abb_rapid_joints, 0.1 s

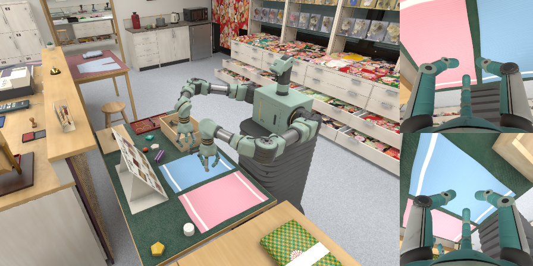R joints 102 37 -97 93 -115 108 18, 529 -198 151, -1 0 -100, -100 -6 1, 41, tips 0 -31 146, 23 14 146, -23 13 146. L joints 95 16 -87 87 -124 116 -39, 523 37 146, 0 0 -100, 32 -95 0, 36, tips 0 29 146, 21 -12 145, -21 -12 145. Torso joints 304. Base. Camera 998 865 972, -39 -74 -55, -87 49 -4
T_ROB_R: MoveAbsJ [102.0,36.7,-97.5,93.5,-115.2,108.4,18.0], vmax, fine, tool0;
T_ROB_R: g_MoveTo 40.7;
T_ROB_R: Set_thumb [0.0,-31.0,146.4];
T_ROB_R: Set_index [23.5,13.5,145.7];
T_ROB_R: Set_middle [-23.4,13.3,145.7];
T_ROB_L: MoveAbsJ [95.1,16.0,-87.4,86.6,-124.1,115.8,-39.0], vmax, fine, tool0;
T_ROB_L: g_MoveTo 36.5;
T_ROB_L: Set_thumb [0.0,29.1,145.9];
T_ROB_L: Set_index [21.4,-12.5,145.3];
T_ROB_L: Set_middle [-21.4,-12.5,145.3];
Set_torso [304.4];
Set_base [0.0,0.0,0.0];

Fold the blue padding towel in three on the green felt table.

T_ROB_R: MoveAbsJ [101.3,36.7,-99.1,91.1,-114.4,105.6,5.4], vmax, fine, tool0;
T_ROB_R: g_MoveTo 43.3;
T_ROB_R: Set_thumb [0.0,-30.2,146.3];
T_ROB_R: Set_index [25.5,14.7,146.1];
T_ROB_R: Set_middle [-25.5,14.5,146.1];
T_ROB_L: MoveAbsJ [94.1,12.5,-88.0,81.1,-124.7,114.7,-38.4], vmax, fine, tool0;
T_ROB_L: g_MoveTo 44.4;
T_ROB_L: Set_thumb [0.0,30.5,146.2];
T_ROB_L: Set_index [26.2,-15.4,146.4];
T_ROB_L: Set_middle [-26.2,-15.4,146.4];
